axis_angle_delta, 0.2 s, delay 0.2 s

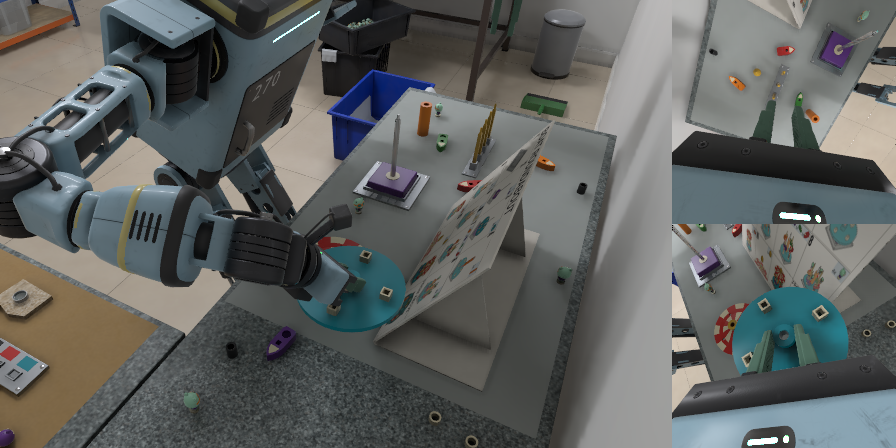R 458 -371 974, 24 66 -71, 94 -35 0, 29. L 485 298 1124, 4 -25 -97, -98 -19 0, 24. Base. Camera 687 -847 1549, -35 66 -66, 88 47 0

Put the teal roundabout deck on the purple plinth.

right position: -2.4 9.7 1.6; rotation: 0.15 0.20 -0.97 0.6; gripper: 0.0
left position: 0.0 0.0 0.0
base: 0.0 0.0 0.0
